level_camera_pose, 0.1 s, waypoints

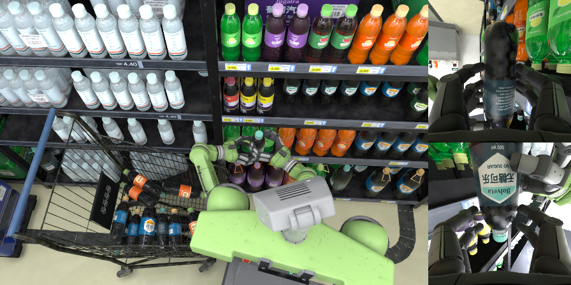R 116 1378 732, -71 -3 70, -70 -4 -71, 69, tips 18 -45 147, 18 40 147, -18 40 147, -18 -40 147. L 95 1474 734, 91 36 23, -24 -1 97, 50, tips 18 34 146, 18 -32 146, -18 -35 145, -18 37 146. Base. Camera 2432, -5 88 47, 100 5 0
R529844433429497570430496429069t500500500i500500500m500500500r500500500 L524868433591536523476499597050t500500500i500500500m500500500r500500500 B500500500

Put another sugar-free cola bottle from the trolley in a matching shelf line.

R529844433429497570430496429048t500511500i500492500m500485500r500516500 L524868433590536523476500597036t500464487i500549477m500551475r501449478
